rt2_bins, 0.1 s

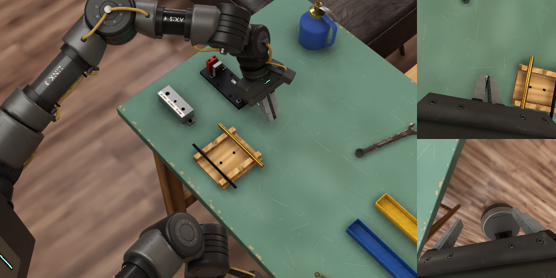R 521 80 57, 0 0 -100, 0 -100 0, 110. L 626 506 44, 29 -26 -92, -71 -71 -2, 7. Camera 587 -280 1231, -7 51 -86, 100 8 -4

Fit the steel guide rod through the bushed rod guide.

0 128 128 128 128 128 128 0 127 129 128 128 128 128 254
